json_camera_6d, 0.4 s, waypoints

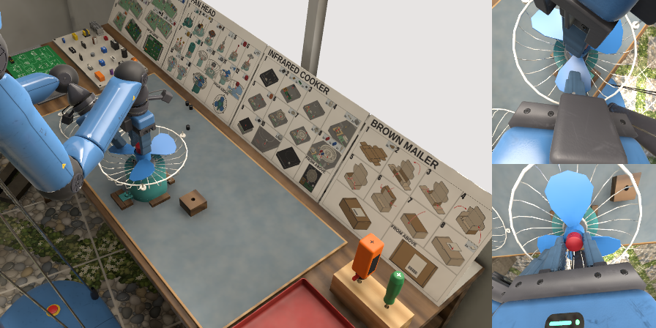R -284 -51 1406, -3 72 69, 68 53 -51, 36. L -349 -58 1438, 56 73 38, -38 64 -67, 0. Base. Camera 1131, 3 -72 -70
{"right": {"position": [-0.284, -0.051, 1.406], "rotation": [0.734, -0.454, 0.506, 0.678, 0.527, -0.512], "gripper": 0.036}, "left": {"position": [-0.349, -0.058, 1.438], "rotation": [0.738, -0.232, -0.634, -0.376, 0.639, -0.671], "gripper": 0.000}, "base": [0.000, 0.000, 0.000]}

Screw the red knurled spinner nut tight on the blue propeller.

{"right": {"position": [-0.283, -0.051, 1.406], "rotation": [0.734, -0.453, 0.506, 0.678, 0.527, -0.512], "gripper": 0.000}, "left": {"position": [-0.348, -0.055, 1.440], "rotation": [0.738, -0.231, -0.634, -0.376, 0.639, -0.671], "gripper": 0.000}, "base": [0.000, 0.000, 0.000]}
